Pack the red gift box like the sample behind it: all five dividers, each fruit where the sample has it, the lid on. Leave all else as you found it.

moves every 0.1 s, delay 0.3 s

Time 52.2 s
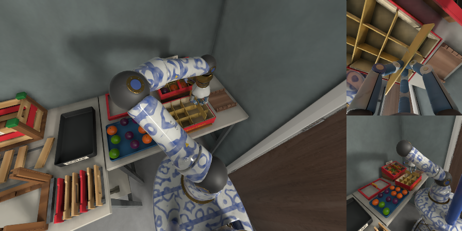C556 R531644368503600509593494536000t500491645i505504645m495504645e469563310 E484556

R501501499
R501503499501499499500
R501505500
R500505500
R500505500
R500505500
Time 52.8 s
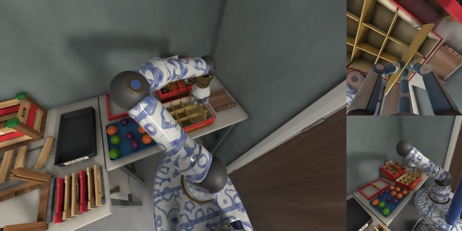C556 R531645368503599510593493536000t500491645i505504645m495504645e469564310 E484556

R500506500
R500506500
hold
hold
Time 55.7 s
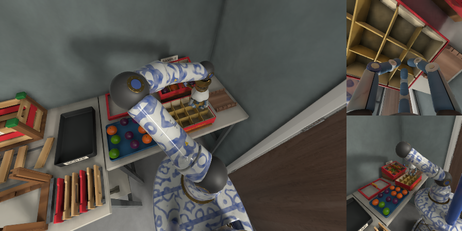C556 R531650368503599510593493536018t500483646i514509647m486508646e469565312 E484556

R459498481499494500500t500485500i514508500m487508500e480501463
R454499480499493501500e480504460
R453500479498494501500i505503500e483505459
R453500479498494501500e486505459
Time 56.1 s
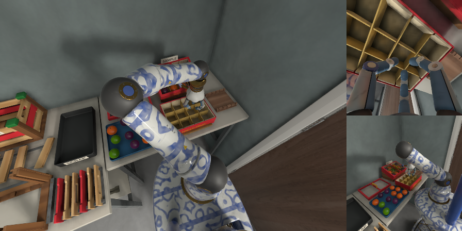C556 R520648363503600509591494541038t500472646i523513646m477513646e462564298 E484556

R453500479498494501500e489505460
R453500479498494501500e492506461
R453501479498493500500e494507463
R453501479498493501500e496507465
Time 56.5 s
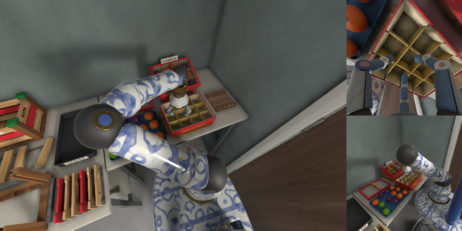C556 R499648354502600507586495550054t500465646i530517646m470518646e455567280 E484556

R453500479498494501500e498507468
R453500479498494501500e500506471
R453500479498493501500e501506474
R453500479498494501500e501507477
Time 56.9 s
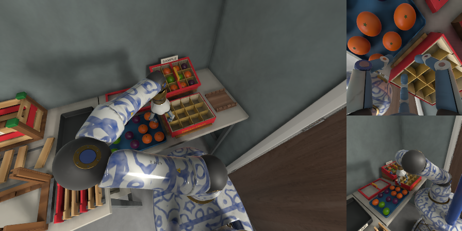C556 R477648345501600505581496559054t500465646i530517646m470518646e453571263 E484556

R453501479498494501500e501507480
R455502480498494501500e500507484
R460504483498494501500e500506487
R471508488499496501500
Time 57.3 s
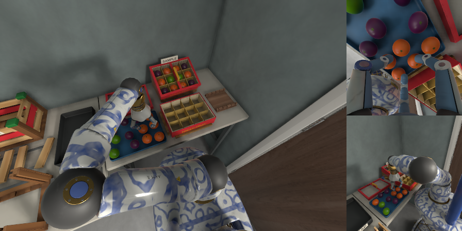C556 R456648335501600502575498566054t500465646i530517646m470518646e453574252 E484556

R483511493499498501500
R493507498
hold
hold
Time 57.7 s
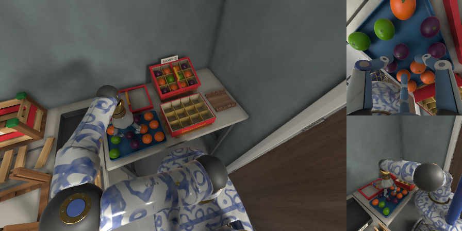C556 R441651329501600501570499572054t500465646i530517646m470518646e452577248 E484556

R501500500
R500502500
R499510500
R499518500
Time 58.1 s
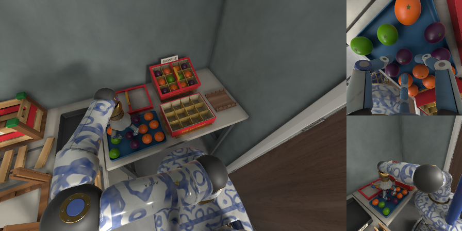C556 R440652328500600500569500572054t500465646i530517646m470518646e452577248 E484556

R500519500
R501515500e496509500
R501509500
hold
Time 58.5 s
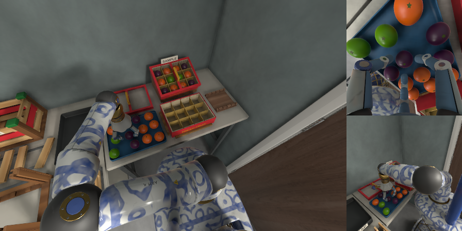C556 R439658328500600500569500572054t500465646i530517646m470518646e451580249 E484556

hold
hold
Rt500505500i496498500m504497500
Rt500510500i491495500m509494500
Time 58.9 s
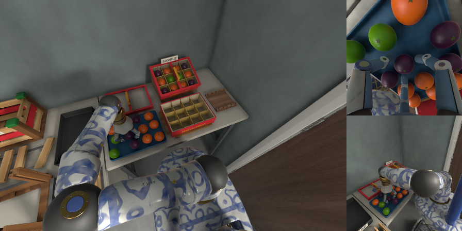C556 R439661328500600500569500572054t500465646i530517646m470518646e450581249 E484556

Rt500511500i490494500m510494500
Rt500503500i496497500
Rt500502499i496497498m501499499
Rt500505497i492494495m505497496
Ri493495496m505498497
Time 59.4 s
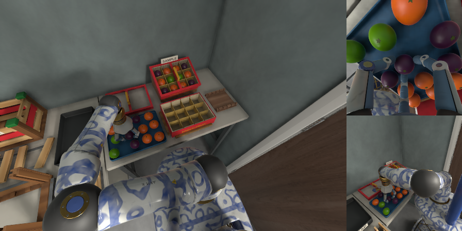C556 R439661328500600500569500572041t500471647i526516648m476514647e450581249 E484556

Rt500506498i493494497
R500494500t500507498i492494497m507497498
R500483500i491493496m508496497
R501472500
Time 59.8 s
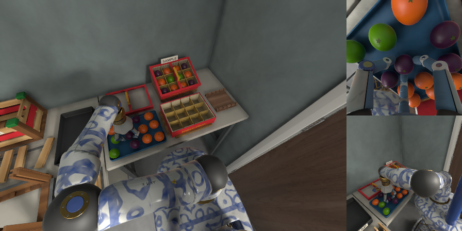C556 R439661328500600500569500572041t500471646i525515646m477513646e450581249 E484556

R505463501500499500500e509484496
R515465503500497500500t500507498e509484499
R530477507500495500500e509483503
R542487510500493500500e509482507
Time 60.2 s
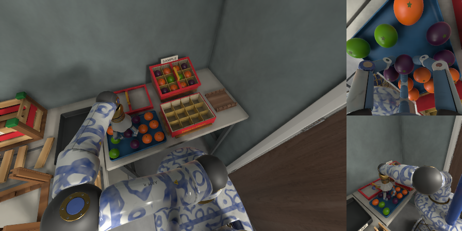C556 R440652328500600500569500572040t500471646i525514646m477513646e453576248 E484556

R548494511500492499500
R551499511500492499500
R553500511500492499500
R553500511500491499500e508484520
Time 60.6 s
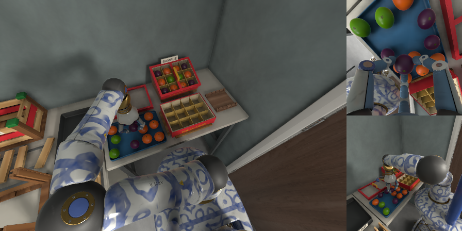C556 R454643331499600500563500578040t500471646i525514646m477513646e457568251 E484556

R553500512500491499500
R552500512500492498500
R552502512500492498500
R544509510500493499500
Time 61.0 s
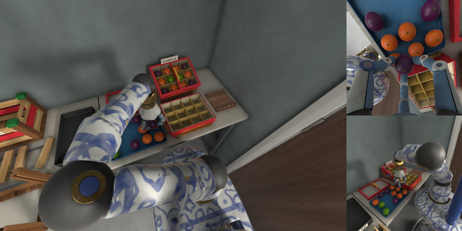C556 R477643336499600500552501585040t500471646i525514646m477513646e462559260 E484556

R532520507500495499500
R518526504e500500522
R507524501501499499500e496504515
R502516500
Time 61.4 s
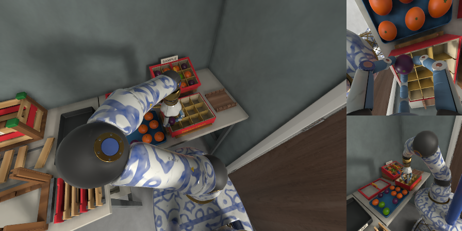C556 R498646340499600500542501591040t500471646i525514646m477513646e468552273 E484556

R500507500
Rt500508497i492493497m506496498
hold
hold
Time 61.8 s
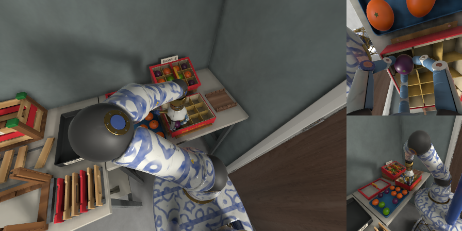C556 R501655341500600500541500591040t500471646i525514646m477513646e467554277 E484556

Rt500504499i496496499m503498499
R500499500t500499500i499500500m501500500
Ri501500500m499500500
R500497500t500498500i501501500m498501500
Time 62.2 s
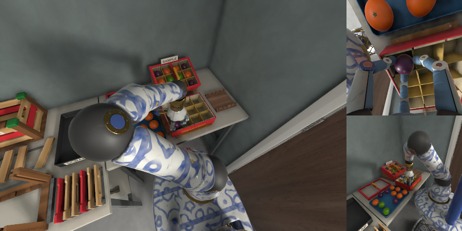C556 R501655341500600501541500591040t500471646i525514646m477513646e467554277 E484556

R500489500t500498500i502501500
R500483500t500497500i503502500m495503500
R500488500t500497500
R500496500i502501500
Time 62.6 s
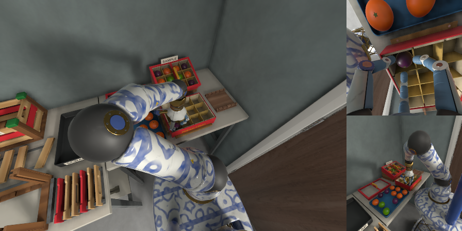C556 R501653341500600501541500591044t500469646i527515646m475514646e467553276 E484556

Rm498502500
hold
R499499501t500497500i503502500m497502500
R489497506500499500500t500496500i504502500m496502500
R477495511500497500500
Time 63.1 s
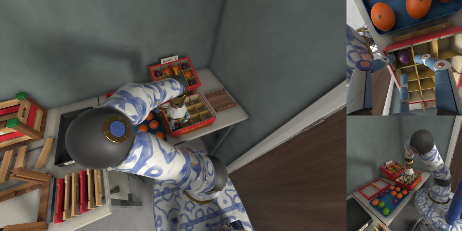C556 R501650341500600501541500591051t500466646i529517646m471517646e468553274 E484556

R464497516500495500500i502501500
R456499520500494500500e487513504
R452500522500494501500e486515508
R452501522500494501500e488514510
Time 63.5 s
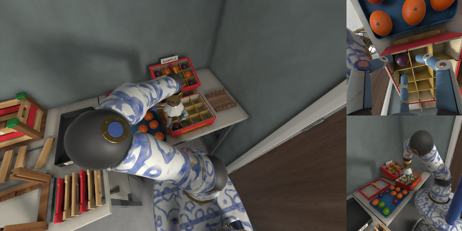C556 R494648344500600500538500593059t500462646i533519646m467519646e465555274 E484556

R454502522500494501500e489514512
R457504520500494501500e490514513
R469508514500496501500e492512511
R483511508e494509507
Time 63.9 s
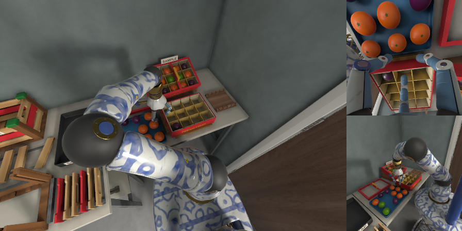C556 R473648354501600500529500596060t500462646i533519646m467519646e459562278 E484556

R493507504
R498502502501499501500
R500500500
hold
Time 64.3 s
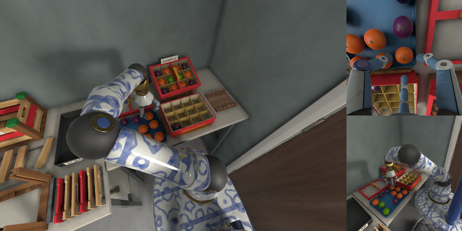C556 R461652360501600500525500597060t500462646i533519646m467519646e456566282 E484556

R500501500
R502510498
R503519496499501501500
R501520497
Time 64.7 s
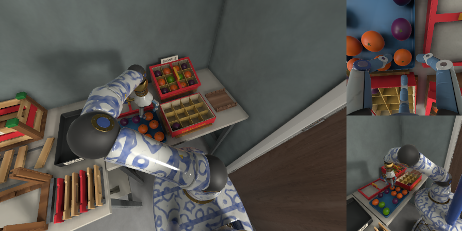C556 R461652360500600501524499597060t500462646i533519646m467519646e456566282 E484556

R501516499500500500500
R501508500
hold
hold
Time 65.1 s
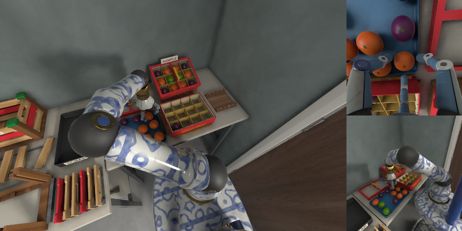C556 R461660359499600500525501597060t500462646i533519646m467519646e455568283 E484556

hold
Rt500505500i495498500m504498500
Rt500510500i491495500m509495500
Rt500511500i490494500m510495500
Rt500510500i491495500m509495500
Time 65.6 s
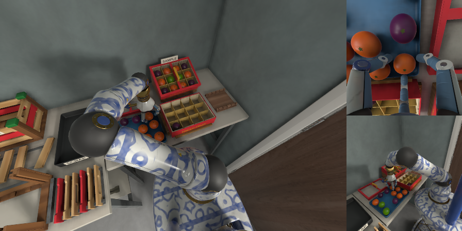C556 R462661359499600500525500597059t500463646i532519646m467519646e455568283 E484556

R500500500t500501499i497498498m501500499
Rt500504497i493495496m505497497
R500501500t500507497i489493495m509495496
Ri490493496
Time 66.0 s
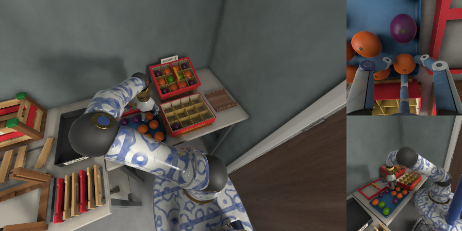C556 R462661359499600500525500597046t500470647i527516647m474516647e455568283 E484556

R500494500t500507498
R500485500m508496498e502496495
R501474500e504492493
R503465500e509486492
